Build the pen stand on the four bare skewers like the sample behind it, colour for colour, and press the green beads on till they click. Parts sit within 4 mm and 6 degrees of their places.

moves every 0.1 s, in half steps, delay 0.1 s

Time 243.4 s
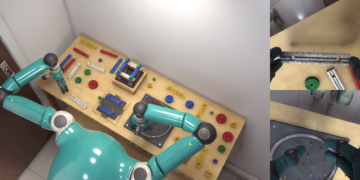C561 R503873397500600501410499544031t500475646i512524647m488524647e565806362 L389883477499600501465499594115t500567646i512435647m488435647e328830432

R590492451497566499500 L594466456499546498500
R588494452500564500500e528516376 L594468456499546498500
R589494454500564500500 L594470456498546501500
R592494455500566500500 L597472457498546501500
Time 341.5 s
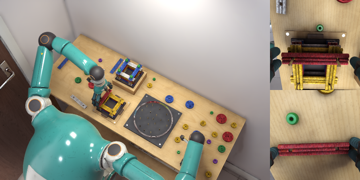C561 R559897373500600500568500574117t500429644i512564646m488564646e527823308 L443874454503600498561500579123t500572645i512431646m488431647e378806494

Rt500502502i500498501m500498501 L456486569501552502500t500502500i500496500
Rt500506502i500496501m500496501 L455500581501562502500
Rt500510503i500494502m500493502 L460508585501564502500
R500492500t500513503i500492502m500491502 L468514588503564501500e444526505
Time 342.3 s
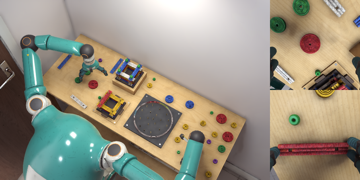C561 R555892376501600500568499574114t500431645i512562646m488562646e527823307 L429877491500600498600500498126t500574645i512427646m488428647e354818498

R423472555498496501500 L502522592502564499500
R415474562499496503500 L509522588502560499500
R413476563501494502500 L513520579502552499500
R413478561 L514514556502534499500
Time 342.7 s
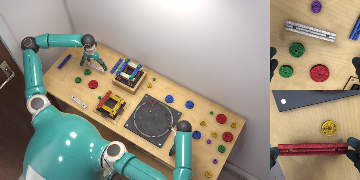C561 R539887387500600500566500575114t500431645i512562646m488562646e531823314 L429881509500600499591500459126t500574645i512427646m488428647e356824500

R413480561500496500500 L512508535502516499500e514498501
R412480564501494502500 L507504517502506499500e509494500
R412480564501494502500
R412480564501494502500
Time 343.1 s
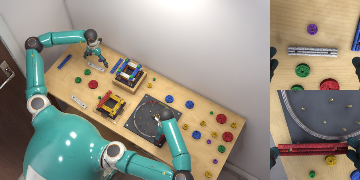C561 R520882401501600500562499578114t500431645i512562646m488562646e540822331 L431883516500600500586500449126t500574645i512427646m488428647e358824500

R413480561498494501500e528486610
R413480561498496501500
R412480564501496502500
R412482564501494502500
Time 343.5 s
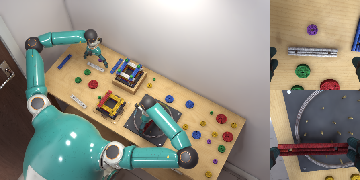C561 R498877416501600500559500581114t500431645i512562646m488562646e544819357 L431883516500600500586500449126t500574645i512427646m488428647e358824500

R412482564501494502500
R412482564501494502500e472476620
R413482561e461474612
R418482558500496500500e453476603 L500500500
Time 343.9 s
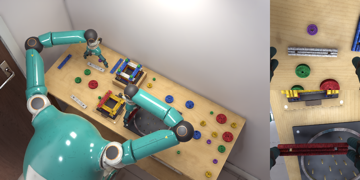C561 R478873429500600500556500583114t500431645i512562646m488562646e537814384 L431883516500600500586500449126t500574645i512427646m488428647e358824500

R424484553500496500500
R444488539
R468494524
R485496510503498501500
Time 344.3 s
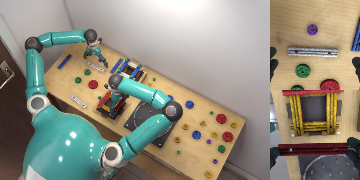C561 R466871438501600499554500584114t500431645i512562646m488562646e529811399 L431883516500600500586500449126t500574645i512427646m488428647e358824500

hold
hold
hold
R497504506 L496508497
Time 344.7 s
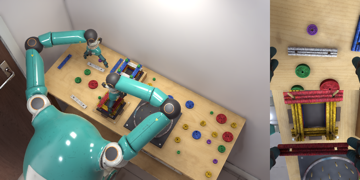C561 R465871438501600500554499584114t500431645i512562646m488562646e528811399 L431883516500600500586500449126t500574645i512427646m488428647e358824500

R492508514498498501500 L492518493
R490508515 L489534492
R492508511500498500500 L488546495
R496508505 L494546497
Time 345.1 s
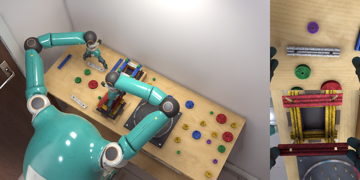C561 R463872441500600500553500585114t500431645i512562646m488562646e527812402 L429890514500600500586500449126t500574645i512427646m488428647e356826500

R500512500 L499538498
R502514499 L500524500
R500518500 L500514500
R500530500 L500506500
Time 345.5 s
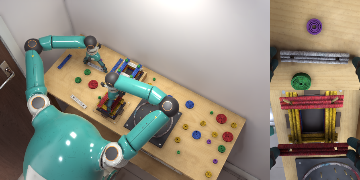C561 R463875441500600500553500585114t500431645i512562646m488562646e527813403 L429895514500600500586500449126t500574645i512427646m488428647e356829501

R500540500
R500538500 L500502500
R500530500
R500516500
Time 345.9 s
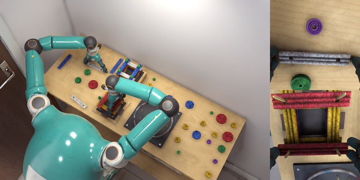C561 R463883441500600500552500585114t500431645i512562646m488562646e528818405 L429896514500600500586500449126t500574645i512427646m488428647e356829501

hold
hold
Li500501501
hold
Rt500506502i500496501m500495501 Lt500494500i500506500m500505500
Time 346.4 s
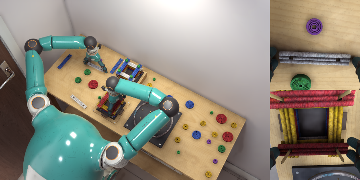C561 R463884441500600500552500585114t500431645i512562646m488562646e528818405 L429896514500600500586500449126t500574645i512427647m488428647e356829501

R501496502t500501500i500500501m500500501 L500504500i500505500
R501490502t500499500i500502500m500502500 Li500505500m500505500
R500484500t500497500i500502500m500502500 Lt500495500i500505500m500505500
R508480498t500496500i500503500m500503500 Li500506500m500506500
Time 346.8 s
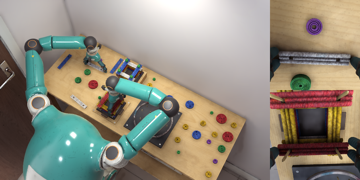C561 R463881441500600500552500585120t500428644i512565646m488565646e528817404 L429896514500600500586500449119t500569645i512432646m488433646e356829501

R521480497t500494500i500508500m500509500 Lt500495501i500506501m500506501
R543484495500498500500t500498500e523494463 Lt500500501i500507501m500502501
R570488491500494500500t500501501m500504500e535500442 Lt500497502i500504501m500504501
R589492488500492500500e542508427 Lt500493503i500506502m500506502
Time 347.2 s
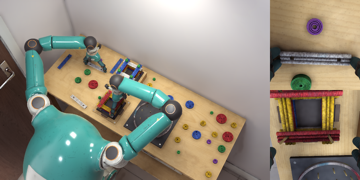C561 R472878440500600500551500586126t500425645i512572646m488573646e533816396 L429896514500600500586500449118t500569645i512435646m488434646e356829501

R598496488500492500500e540514423 Lt500488503i500508502m500509502
R601498489500490500500e535512422 L500498500
R603500488499488498500 L500486500
R603502488499490498500 L502462495i500508502
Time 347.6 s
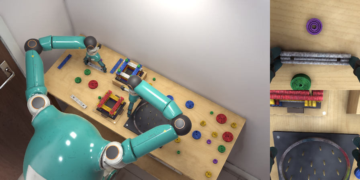C561 R497878437500600500543500590126t500426645i512572646m488573646e541819379 L429893514500600500586500449115t500567646i512435646m488435647e356828501

R603502488500490500500 L504434482
R603502488502490499500 L509424461500502500500
R600502487501490497500 L515428440
R600502487499488498500 L519440422501502502500e517466493
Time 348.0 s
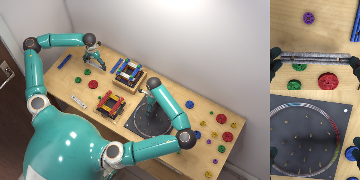C561 R517878435500600500537500593126t500426645i512572646m488573646e545822366 L431880506501600500586500448115t500567646i512435647m488435647e356823500

R603504488500488500500 L519454410e521466493
R603504488500490500500 L519464405e527472495
R600504487499490498500 L520470403498502501500e532478496
R600502487501490497500 L522474402e538476495
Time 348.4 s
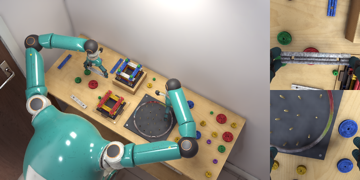C561 R542879432499600500528501596126t500426645i512572646m488573646e545824358 L436870482500600501585501447115t500567646i512435647m488435647e362816498

R603504488501490497500 L524480401e548474492
R603504488499488498500 L523484399499502498500
R601504489500488500500 L521486400
R596504489502490499500e500500509 L521490400
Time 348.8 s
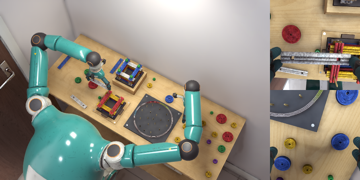C561 R565880430499600500521500598126t500426645i512572646m488573646e546826358 L441867460500600501584500446115t500567646i512435647m488435647e374810496

R589504488501492497500 L522494397498502501500
R572502490 L522498402
R549504494499498498500 L519502410e568476470
R526502497 L514510429e554480473
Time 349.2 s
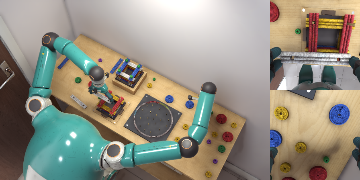C561 R578880429500600500518500598126t500426645i512572646m488573646e546827361 L446867441500600501584501445115t500567646i512435647m488435647e390805491

L508516457
L505514479
hold
hold
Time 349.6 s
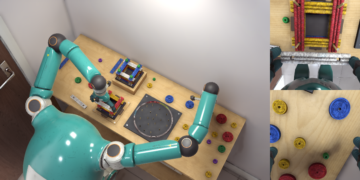C561 R579881429500600500517500598126t500426645i512572646m488573646e546827362 L447869435500600500584500445115t500567646i512435647m488435647e395804489

hold
Lt500491502m500509502
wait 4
L503504505
L508506511
L508506511
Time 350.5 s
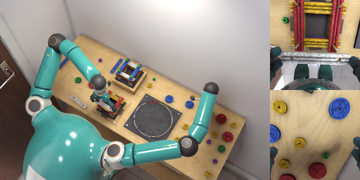C561 R579880428500600500517500598126t500426645i512572646m488573646e546827362 L447870436500600500584500445115t500567646i512435647m488436647e395805489

L505506509500502500500
L502508504
L501512502
L500514500
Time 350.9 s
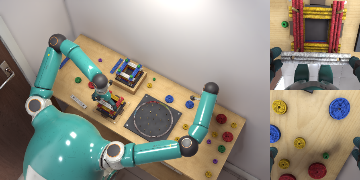C561 R579880429500600500517500598126t500426645i512572646m488573646e546827362 L448872438500600500583500445115t500567646i512435647m488436647e395806490

L500516500
L499524498
L499532498
L500528500
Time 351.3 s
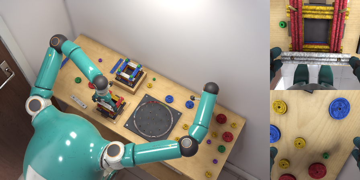C561 R579880429500600500517500598126t500426645i512572646m488573646e546827362 L448876438500600500583500445115t500567646i512435647m488436647e397809491

L500522500
L500512500
hold
hold
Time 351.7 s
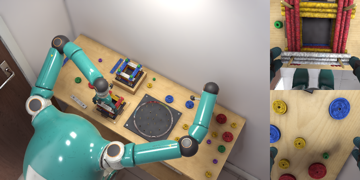C561 R579880429500600500517500598126t500426645i512572646m488573646e546827362 L448880438500600500583500445115t500567646i512435647m488436647e397811491

R490498499 L500498500t500496501i500504501m500504501
R479498495 L500494500t500501500i500500501m500500501
R465500494 L500486500t500501500i500498500m500498500
R455500493 L496476502t500502500i500497500m500497500
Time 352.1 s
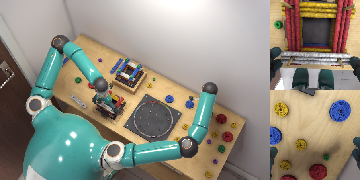C561 R574880428500600500517500598126t500426645i512572646m488573646e546826359 L448878438500600500583500445118t500569646i512434647m488434647e397810491

R460500494 L484462509500502500500t500503500i500496500m500497500
R473500496 L469450519500504500500t500505500i500495500m500494500e450474504
R487500498 L447442533500508500500t500503500i500496500
L431440540500512500500t500501500
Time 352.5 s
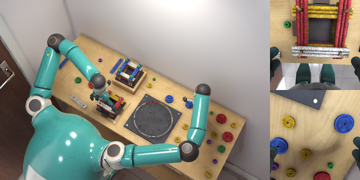C561 R568880426500600500518500598126t500426645i512572646m488573646e546826355 L441868442500600500581500442126t500574645i512428647m488428647e386805492

L424442544500514500500
L423444546500514500500
R500500500 L426448545499512503500e399496498
L432454539499510503500
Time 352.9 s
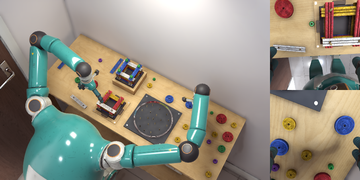C561 R568880426500600500517500598126t500426645i512572646m488573646e546826355 L426857450501600500576499435126t500574645i512427647m488427647e363805493

L450466529501508502500
L469480519
L487490509
hold
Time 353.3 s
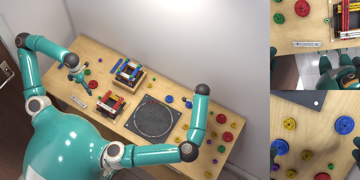C561 R568880426500600500518500598126t500426645i512572646m488573646e546826355 L417850456500600500573500431126t500574645i512427647m488427647e353806492

L502500499500500500500
hold
L500500500
hold
B500499500
B500496500
B500491500
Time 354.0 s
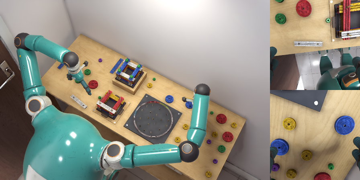C561 R568880426500600500517500598126t500426645i512572646m488573646e546826355 L417850455500600500573500431126t500574645i512427647m488427647e353806492

B501486500
B501481500
B501477500
B500474500
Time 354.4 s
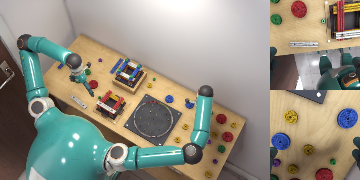C561 R575880422500600500517500598126t500426645i512572646m488573646e553826351 L424850451500600500573500431126t500574645i512427647m488427647e360806488

B500471500
B501468500
B501466500
B501465500
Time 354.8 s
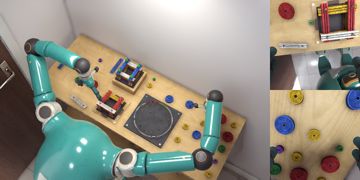C561 R587880415500600500517500598126t500426645i512572646m488573646e565826343 L435850444500600500573500431126t500574645i512427647m488427647e372806480

B501464500
B501463500
B501464500
B501465500
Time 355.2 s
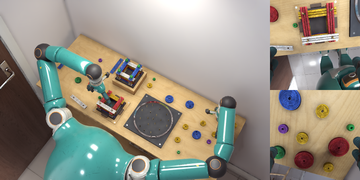C561 R599880407500600500517500598126t500426645i512572646m488573646e578826335 L447850436500600500573500431126t500574645i512427647m488427647e385806472

B501467500
B501469501
B501472501
B501475500
